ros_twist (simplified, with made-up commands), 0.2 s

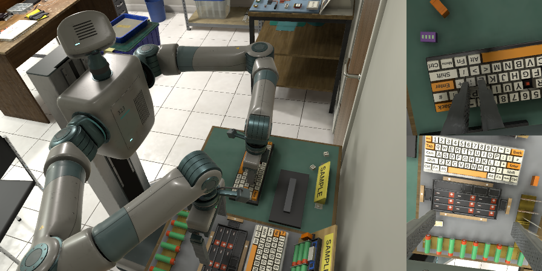R 550 -324 216, 0 0 -100, 4 -100 0, 128. L 552 -2 46, -11 0 -99, -4 100 0, 15. Base. Camera 768 -665 972, -35 62 -70, 92 38 -13

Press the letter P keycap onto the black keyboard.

right_twist: {linear: {x: 0.000, y: 0.000, z: 0.000}, angular: {x: 0.00, y: 0.00, z: 0.00}}
right_gripper: {position: 0.128}
left_twist: {linear: {x: -0.002, y: 0.000, z: -0.004}, angular: {x: -0.04, y: 0.00, z: 0.00}}
left_gripper: {position: 0.030}
cmd_vel: {linear: {x: 0.000, y: 0.000}, angular: {z: 0.00}}
